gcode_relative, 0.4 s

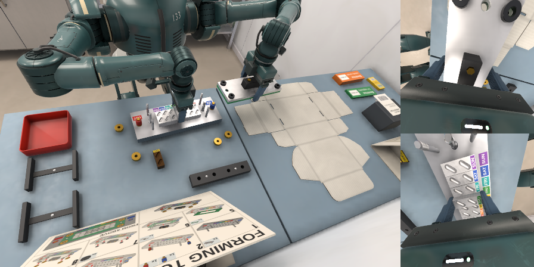R 383 -33 900, -2 1 -100, -100 9 2, 57. L 411 231 959, 0 1 -100, 100 -6 0, 88. Base. Camera 769 -237 1440, -43 36 -83, 45 88 16

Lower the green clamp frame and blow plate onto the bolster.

T1 G91 G1 X-0.3 Y-2.0 Z-11.0 A0.0 B0.0 C0.0 S42.5
T2 G91 G1 X0.0 Y0.0 Z0.0 A0.0 B0.0 C0.0 S73.5
